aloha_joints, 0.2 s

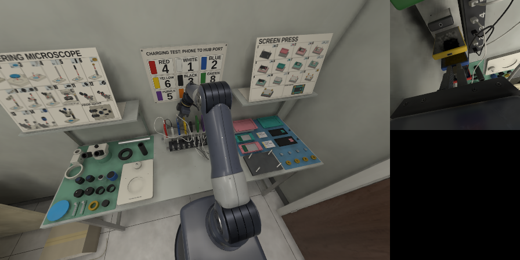R joints -2 55 55 26 71 -98, 647 109 175, 0 42 -91, -100 0 0, 11. Torso joints 538. Base. Head -12 48. Camera 18 137 762, 65 -14 -74, -21 -98 0
[-0.027, 0.965, 0.966, 0.459, 1.233, -1.704, 0.10, 0.538, 0.000, 0.000, 0.000, -0.210, 0.839]

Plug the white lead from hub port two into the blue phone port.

[-0.029, 0.969, 0.965, 0.450, 1.231, -1.699, 0.24, 0.538, 0.000, 0.000, 0.000, -0.211, 0.839]
